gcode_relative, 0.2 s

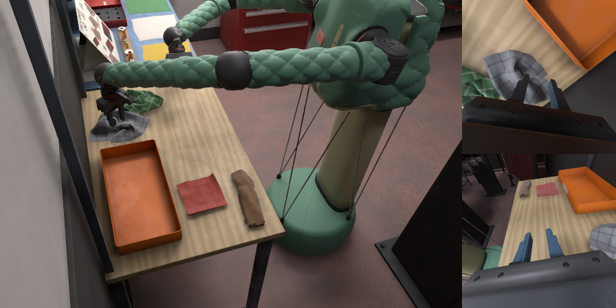R 673 -186 1009, -1 89 -46, 99 7 10, 28. L 972 -56 964, -1 1 -100, 86 51 -1, 40. Base. Camera 967 1176 2011, -25 -65 -72, -95 31 5

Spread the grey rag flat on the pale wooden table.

T1 G91 G1 X3.9 Y-16.2 Z-2.1 A3.3 B3.9 C-2.1 S28.3
T2 G91 G1 X9.4 Y-18.0 Z-20.4 A0.0 B-0.1 C4.4 S39.7
